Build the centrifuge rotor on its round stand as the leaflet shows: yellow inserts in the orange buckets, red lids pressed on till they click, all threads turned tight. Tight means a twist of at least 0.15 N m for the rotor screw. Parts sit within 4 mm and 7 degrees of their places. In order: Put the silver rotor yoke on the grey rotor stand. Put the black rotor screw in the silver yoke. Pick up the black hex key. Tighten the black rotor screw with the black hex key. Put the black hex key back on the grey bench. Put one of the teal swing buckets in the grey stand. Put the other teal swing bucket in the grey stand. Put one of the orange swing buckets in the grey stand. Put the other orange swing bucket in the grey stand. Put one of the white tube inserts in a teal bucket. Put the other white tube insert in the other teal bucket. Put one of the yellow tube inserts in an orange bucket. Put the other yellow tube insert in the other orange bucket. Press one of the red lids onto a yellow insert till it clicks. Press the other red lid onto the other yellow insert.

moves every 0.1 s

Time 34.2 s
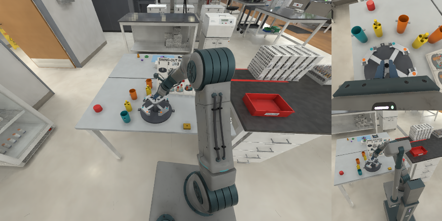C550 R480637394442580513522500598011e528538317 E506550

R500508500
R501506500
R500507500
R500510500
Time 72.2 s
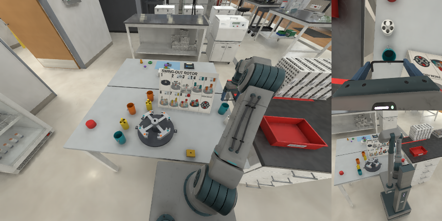C550 R616639393501599487401500487095e575553325 E506550

R530511535509482501500
R520515533507482501500
R511518531506481501500
R501522530504480501500
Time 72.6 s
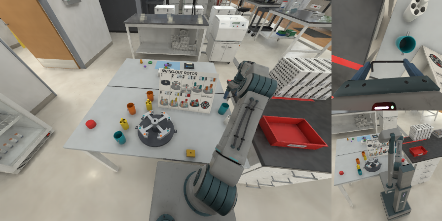C550 R624646406501600497408500461095e583566331 E506550

R493525528503480501500
R487527526501480501500
R485529525501481501500
R485533523501482500500
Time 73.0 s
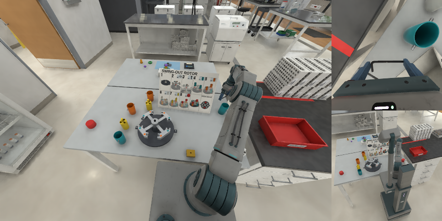C550 R619658417500600499423500436095e584580338 E506550

R487535521501483500500
R491531515501487500500
R495524508501493500500
R498513503
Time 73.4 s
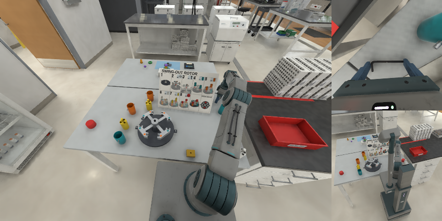C550 R615669423500600500434500425095e583591343 E506550

hold
hold
hold
R500501500
R500504500499500500500
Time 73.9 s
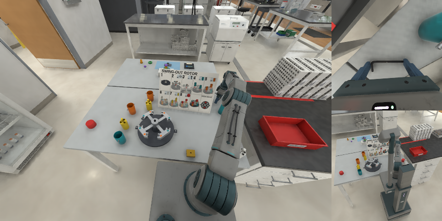C550 R615670423500600500434501425095e583592343 E506550

R500505500
R500505500
R500501500500500499500
hold
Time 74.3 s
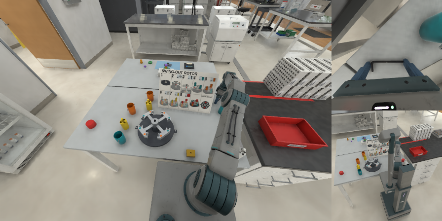C550 R615672423501600499434500425095e582594344 E506550

R500501500
hold
R500501500500500500511
hold
hold
